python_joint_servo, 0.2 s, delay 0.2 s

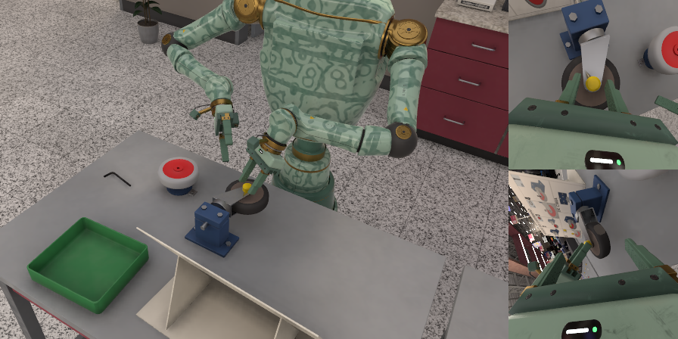R joints 22 59 -57 135 15 -45 -29, 399 -132 154, 70 53 -48, -38 -29 -88, 110. L joints 65 19 -80 101 67 -86 -109, 478 -21 129, 40 -29 -87, -58 -81 0, 45. Torso joints 415. Base. Camera 1342 373 966, -71 -31 -64, -44 89 6
right.servo_j([0.388, 1.028, -0.994, 2.357, 0.262, -0.792, -0.499])
right.gripper.move(0.110)
left.servo_j([1.126, 0.333, -1.404, 1.766, 1.171, -1.509, -1.908])
left.gripper.move(0.045)
torso.move(0.415)
base.move(0.000, 0.000, 0.000)

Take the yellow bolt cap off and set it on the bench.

right.servo_j([0.388, 1.027, -0.994, 2.355, 0.262, -0.790, -0.499])
left.servo_j([1.124, 0.334, -1.405, 1.767, 1.167, -1.506, -1.909])
left.gripper.move(0.005)
